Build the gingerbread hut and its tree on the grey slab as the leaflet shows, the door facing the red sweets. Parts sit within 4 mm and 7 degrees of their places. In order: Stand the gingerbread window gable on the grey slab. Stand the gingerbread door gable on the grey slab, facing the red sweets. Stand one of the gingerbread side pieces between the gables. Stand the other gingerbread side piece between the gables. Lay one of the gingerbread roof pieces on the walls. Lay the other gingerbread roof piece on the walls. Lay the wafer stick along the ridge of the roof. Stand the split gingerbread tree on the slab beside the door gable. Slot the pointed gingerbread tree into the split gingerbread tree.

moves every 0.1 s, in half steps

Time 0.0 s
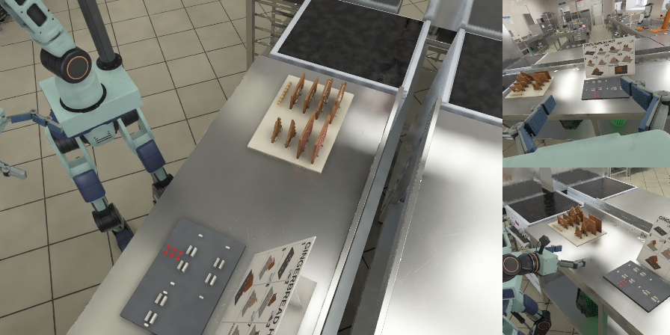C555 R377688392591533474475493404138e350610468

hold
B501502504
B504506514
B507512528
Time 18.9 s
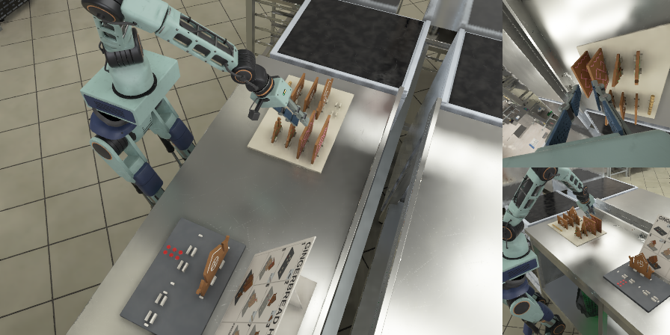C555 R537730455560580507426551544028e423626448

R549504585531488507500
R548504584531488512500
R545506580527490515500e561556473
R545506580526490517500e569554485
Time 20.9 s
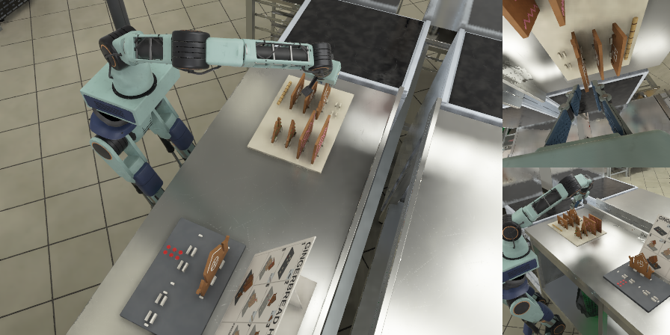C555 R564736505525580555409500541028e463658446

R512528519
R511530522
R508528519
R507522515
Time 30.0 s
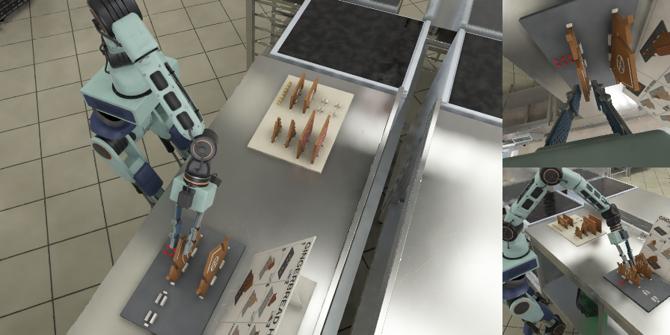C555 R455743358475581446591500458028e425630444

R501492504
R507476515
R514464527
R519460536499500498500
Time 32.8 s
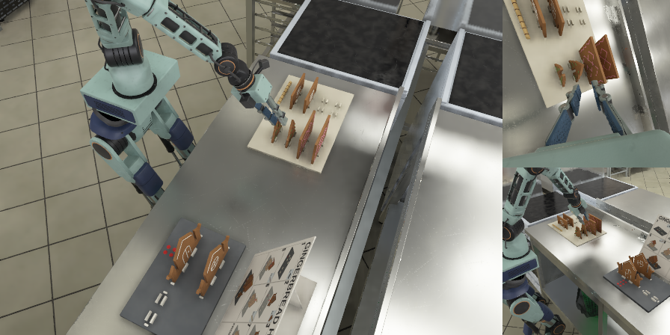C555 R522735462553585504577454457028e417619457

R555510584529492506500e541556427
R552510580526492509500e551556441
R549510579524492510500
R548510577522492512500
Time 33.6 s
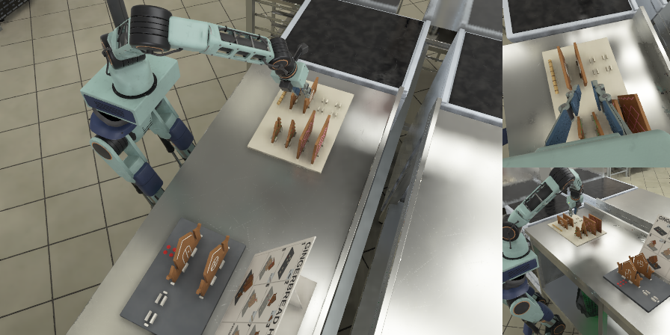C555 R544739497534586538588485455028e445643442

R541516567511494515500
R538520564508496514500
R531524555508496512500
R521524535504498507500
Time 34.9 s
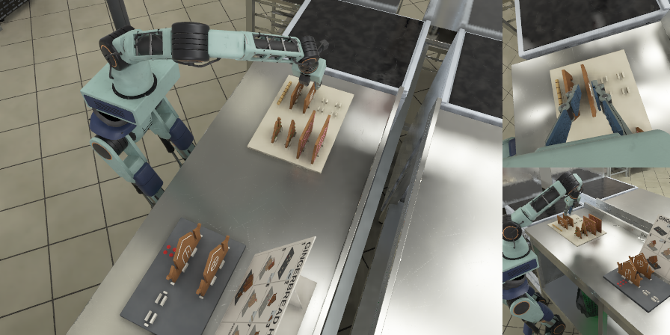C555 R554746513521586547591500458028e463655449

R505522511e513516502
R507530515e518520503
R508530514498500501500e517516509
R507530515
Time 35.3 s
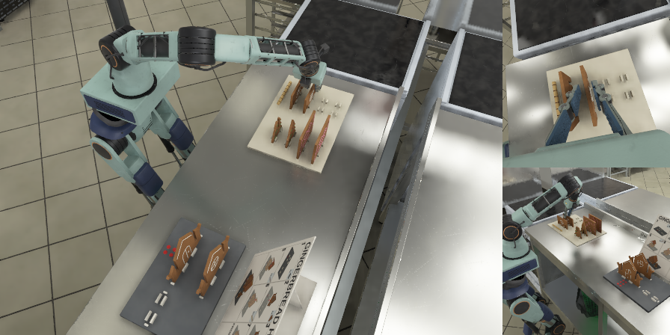C555 R556753517521586546591501459028e467659450

R506524513
R504512507
R501504502
R500502500
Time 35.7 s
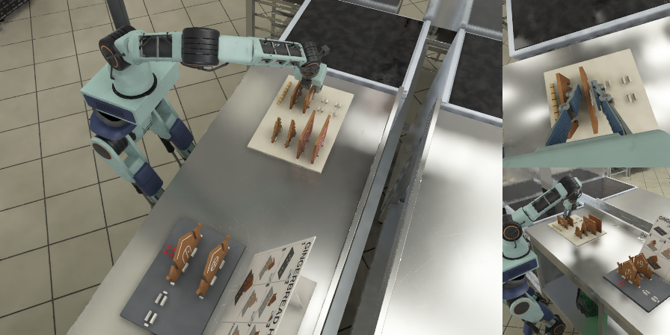C555 R556755518521586546591500458028e469660451

hold
hold
R500500500500500500472
hold
hold
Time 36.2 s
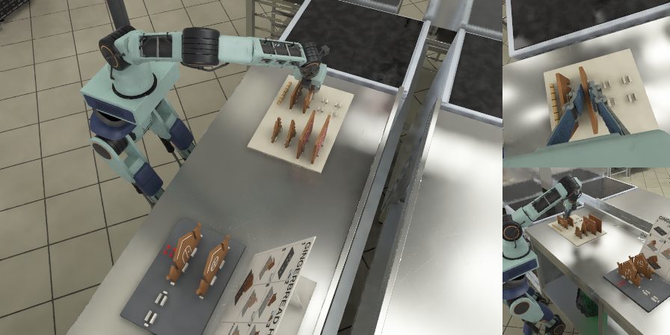C555 R556755518521586546591500458015e469661451

hold
hold
hold
R499496498
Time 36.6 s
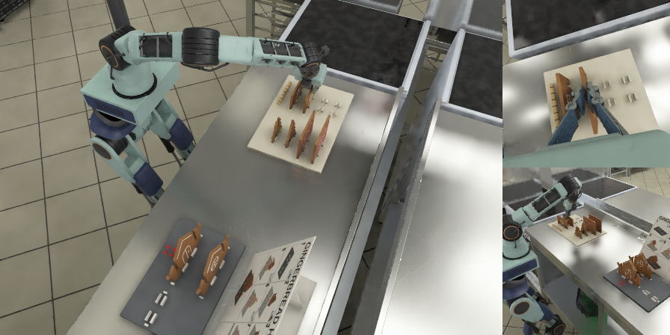C555 R556756518521586546591500458006e469661451

R499480498
R497460497
R492440486500504500500
R485426471500508500500e460456487
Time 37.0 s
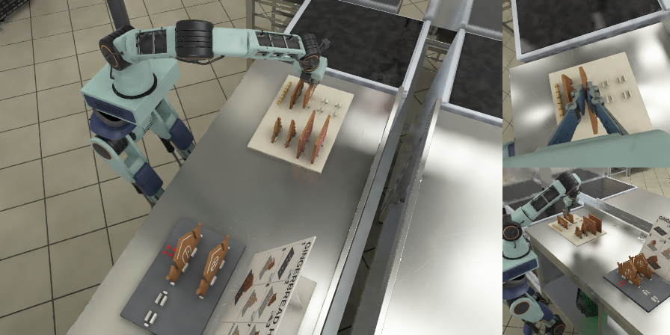C555 R555745516522586546590500456006e465655451

R475428453500514500500
R467440441501518502500
R463452432502520501500
R460460424501520502500e427460474
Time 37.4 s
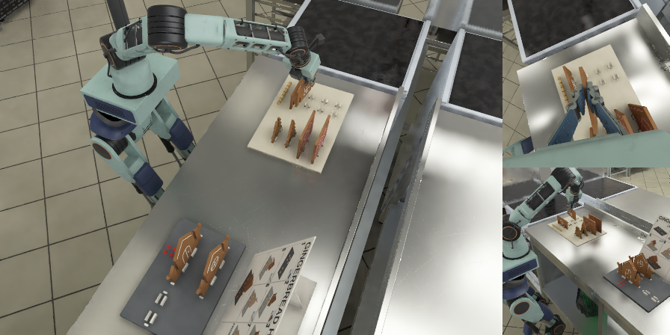C555 R548733502529586542583500444006e451644447

R459468420501522502500e426464476
R456472417501524502500e426462483
R454476416500524500500e426464489
R454480416500524500500e427468493
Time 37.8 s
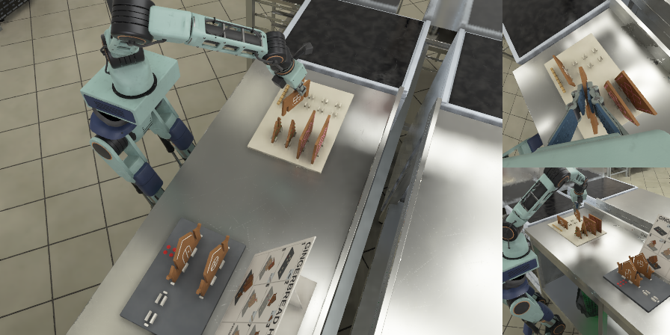C555 R538727483536586536571500430006e434635443

R453484414501524502500e430474496
R452486412501526502500e431476500
R452488410499526502500e434478501
R452490410498526501500
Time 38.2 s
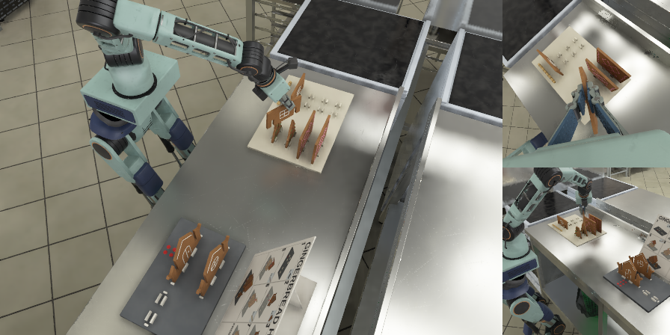C555 R527724464542586528556500417006e419630442

R452492410500526500500
R449494409501528502500
R449494407501528502500e448488507
R449496409500526500500e449494505
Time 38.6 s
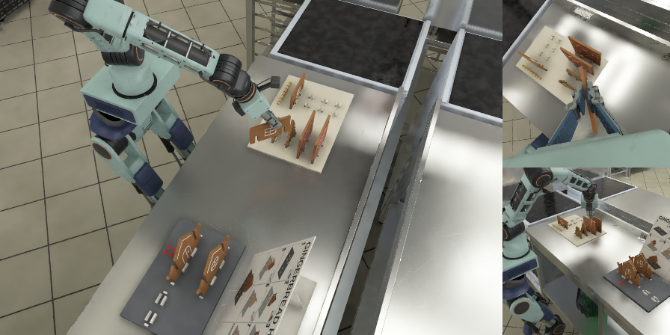C555 R516722443547586519537501407006e406626444

R449496407498526501500e455494510
R449496407499528502500e462494512
R449496407501528502500e467492510
R451496406500528500500e471494509
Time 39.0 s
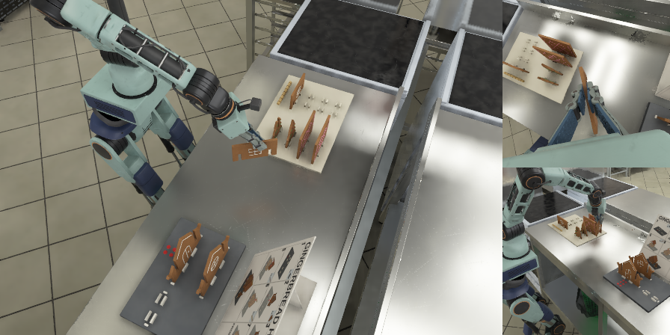C555 R506722425550586511520501402006e397625446

R452496410498526501500e475498508
R451498415498526501500e479500506
R453498414498526501500e482500503
R453498414500526500500
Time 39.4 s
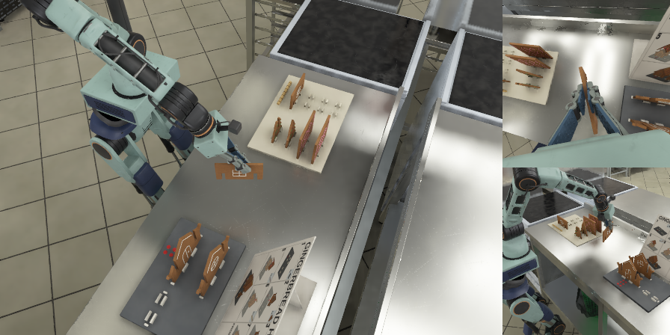C555 R494721403551586499497501400006e391625447

R454500418501524502500
R455502420499524502500
R457504421498524501500e491506492
R457504421498524501500e490510488
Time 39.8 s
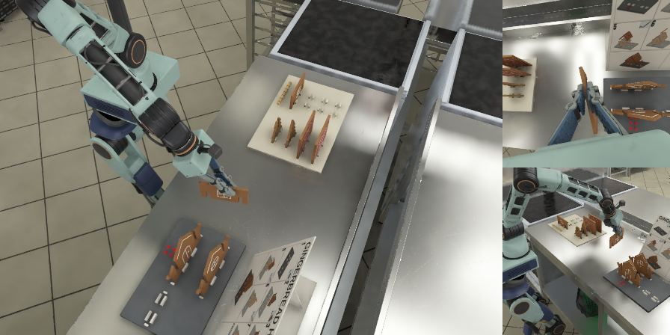C555 R484721385549586490479501402006e389626446

R457506421500524500500
R461508426500522500500
R462512430498522501500
R462518436498520501500
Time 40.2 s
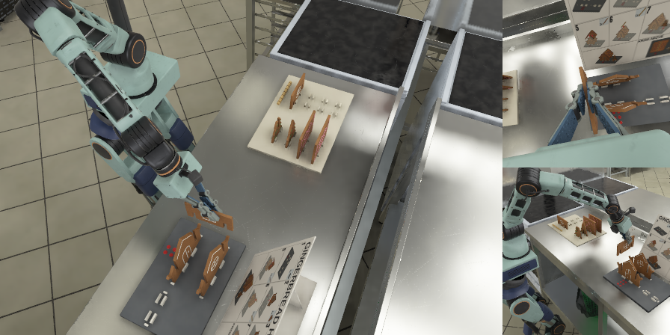C555 R475724369547586482463501407006e389629442

R474524456498514501500
R486526473498508501500
R495518489
R498506499
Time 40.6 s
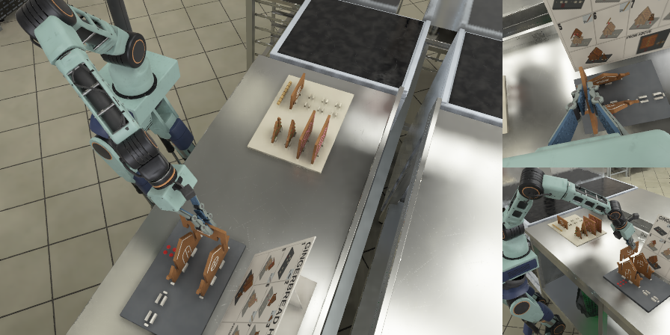C555 R472728363546586479458500409006e389631439

R499502502e495504497
hold
hold
hold
hold
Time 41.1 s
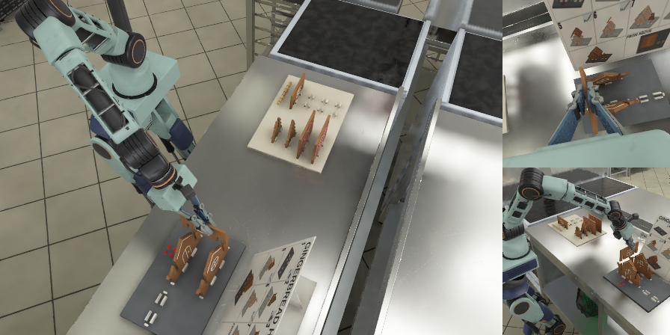C555 R472728364546586479458500409006e388632439

R504514501
R506530500502500499500
R504540501
R500542500
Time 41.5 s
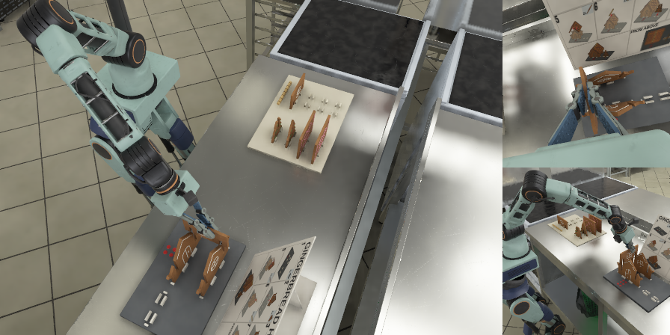C555 R473735364546586480458501409006e389634437

R501542502
R500542500
R500544500
R501544502
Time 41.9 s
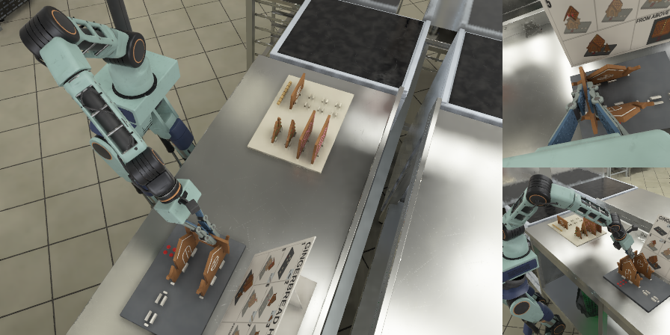C555 R473744364546586480458501409006e390637433

R501542502e501520481
R500540500
R500534500
R501526502
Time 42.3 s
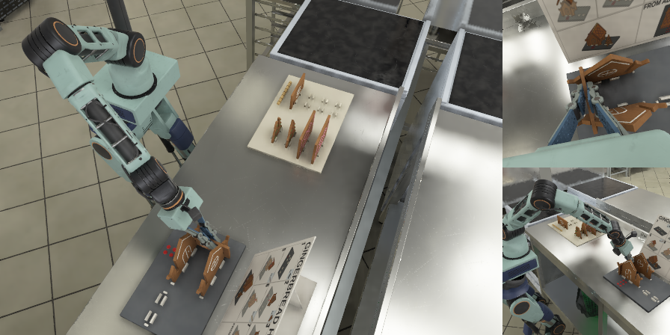C555 R473753364546586480458501409006e391642429

R501512502
R501506502
hold
hold
hold
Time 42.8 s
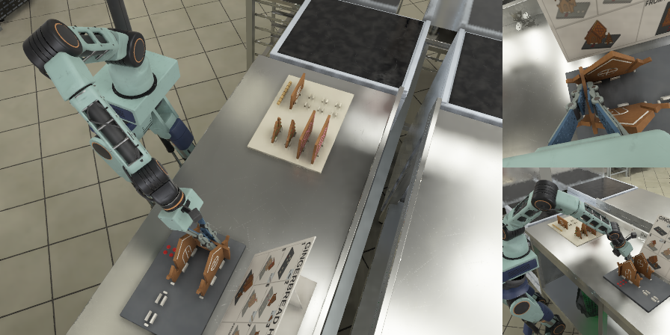C555 R473755364546586479458501409006e391642428

R500500500500500500521
hold
hold
hold
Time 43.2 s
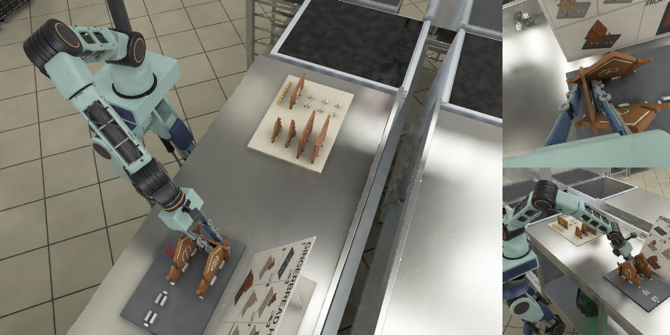C555 R473755364546586479458501409028e391642428

hold
hold
R496490501
R487476506
R481460514500498500500
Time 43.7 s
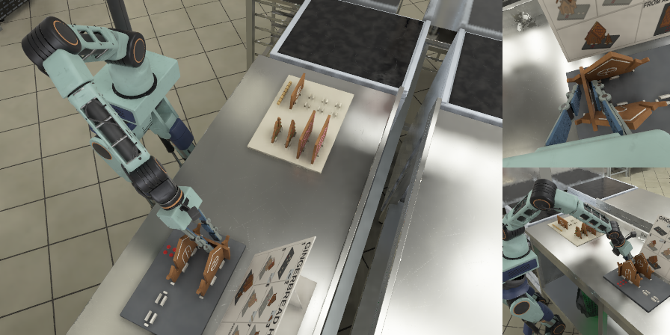C555 R472752364546586479458501409028e390641430

R480450523500496500500
R488454535500492500500
R501462552500486500500e475478528
R515472564502482499500e478482525
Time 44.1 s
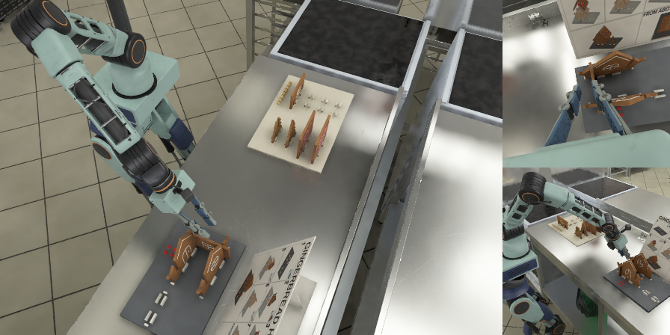C555 R470742372547586482464500407028e385634437

R523480570502480499500e487484521
R529486575500478500500e493486517
R532490578500476500500
R536492579502476499500
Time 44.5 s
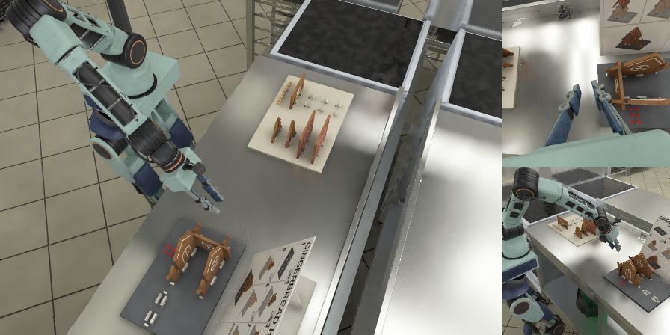C555 R475739389549586489479500402028e383630442

R540494582502476499500
R540496582502474499500e505496503
R543498585502474499500e506500498
R543500587502474499500e511500497
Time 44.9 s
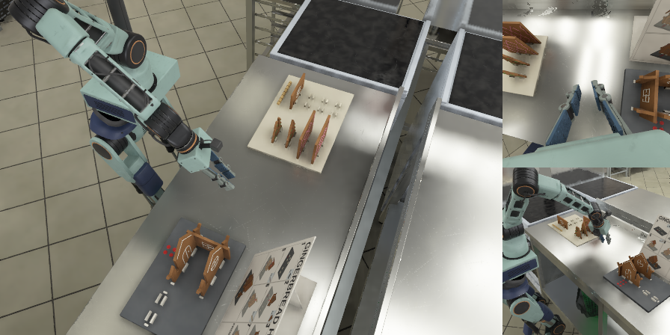C555 R484738407550586499498500400028e385629443

R543500587500474500500e516500497
R545500587500472500500
R546502590502472499500
R548502590502472499500
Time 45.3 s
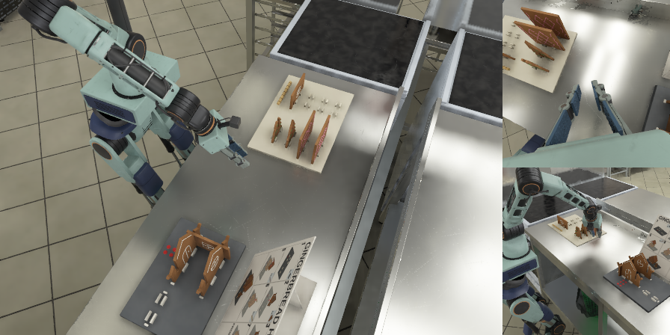C555 R494738427549586510519500402028e391628443

R549504592502470499500
R549504592500470500500e541508483
R548504590500472500500
R549504592501472498500
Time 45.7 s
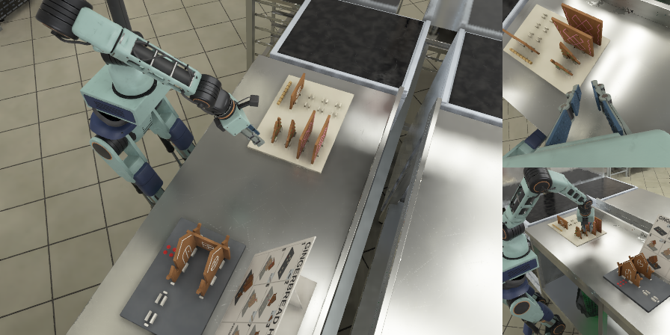C555 R505739448546587520540500408028e401629440

R548504590501472498500
R548504588502474499500e558514491
R545506587500474500500e560516492
R546506589500472500500e563518495
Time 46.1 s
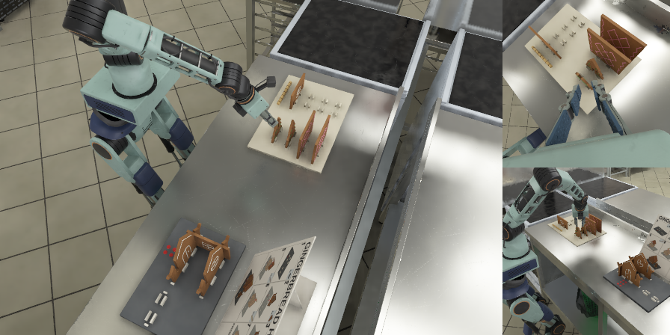C555 R516740468541586530558500419028e414631439

R547504586502474499500e566520497
R544506585502474499500e567520501
R544506583499474498500e568522504
R543506581499476498500e567524507
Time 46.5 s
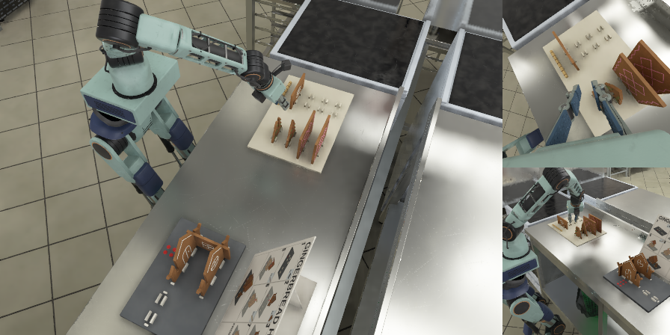C555 R526741486534586538574501432028e430636439

R541506580499478498500e566526511
R540506578499478498500e567526513
R540508576502478499500e568530517
R539510572502478499500e565530520
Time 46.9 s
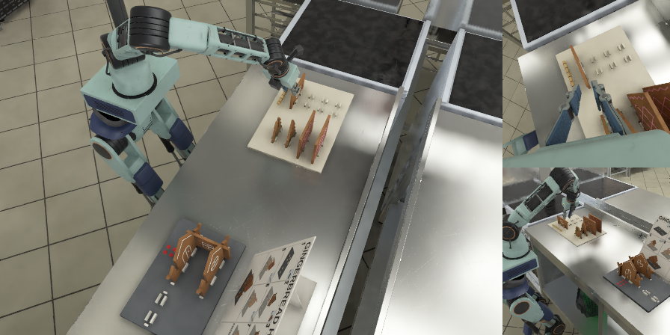C555 R535743504527586543584501446028e445642442

R536510571500480500500e561532521
R531512560499484498500
R523514543499488498500
R514512525
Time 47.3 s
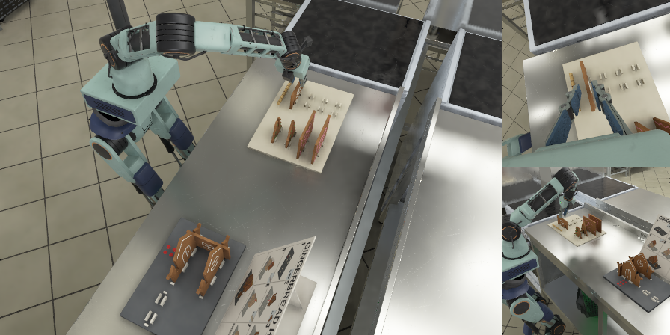C555 R542746517521586546591501458028e457648447

R505506511
hold
hold
R500500500
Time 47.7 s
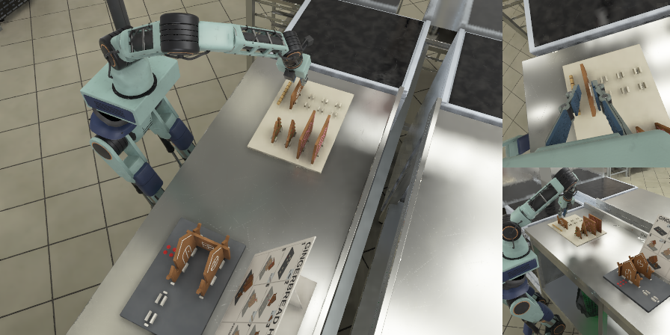C555 R542746518521586546591500458028e458649448

hold
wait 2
R504510505500498500500
R505520511
R507528515
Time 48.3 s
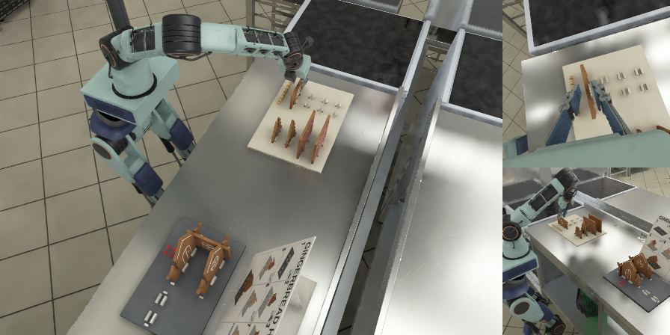C555 R543748519521586546591500459028e459650449

R507530517
R507528517
R505522511
R502514508
